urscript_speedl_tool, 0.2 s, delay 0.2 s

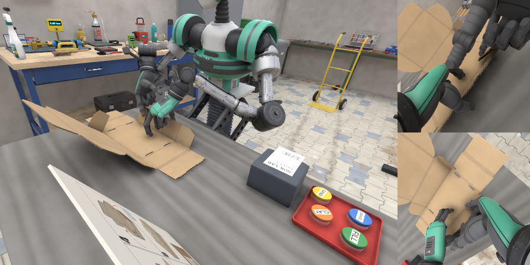R -161 313 752, 55 44 -71, -59 81 5, 72, tips 15 -12 123, 16 105 124, 6 44 74, -10 40 66, -21 39 59. L -112 387 692, 7 100 7, 89 -9 45, 75, tips 15 -2 124, 23 -92 125, 6 -92 125, -10 -40 66, -21 -39 59. Base. Camera 409, 3 49 87, 100 -7 0

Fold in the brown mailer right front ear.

speedl(in_tool([0.052, 0.044, -0.136, 0.09, 0.00, 0.09]), a=5) # right
rq_move(64) # right
set_thumb([0.000, 0.000, 0.000]) # right
set_index([0.000, 0.000, 0.000]) # right
set_middle([0.000, 0.000, 0.000]) # right
set_ring([0.000, 0.000, 0.000]) # right
set_little([0.000, 0.000, 0.000]) # right
speedl(in_tool([0.000, 0.000, 0.000, 0.00, 0.00, 0.00]), a=5) # left
rq_move(43) # left
set_thumb([0.000, 0.000, 0.000]) # left
set_index([0.000, 0.000, 0.000]) # left
set_middle([0.000, 0.000, 0.000]) # left
set_ring([0.000, 0.000, 0.000]) # left
set_little([0.000, 0.000, 0.000]) # left
set_base([0.000, 0.000, 0.00])
